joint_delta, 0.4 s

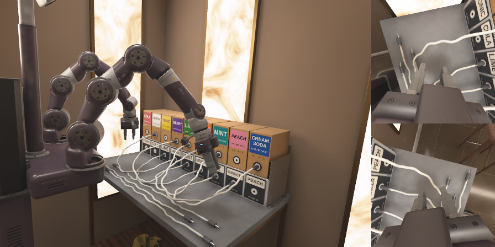R joints 33 21 13 104 -30 25 57, 420 -475 194, 17 -36 -92, -91 -42 -1, 34. L joints -20 11 21 111 -39 41 116, 421 156 189, 20 37 -91, 91 -42 2, 34. Torso joints 671. Base. Camera -201 -951 488, 69 71 -16, 72 -69 5

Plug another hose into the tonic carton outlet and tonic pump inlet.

R526523560457368523763500 L588492548531485489615500 B500500500
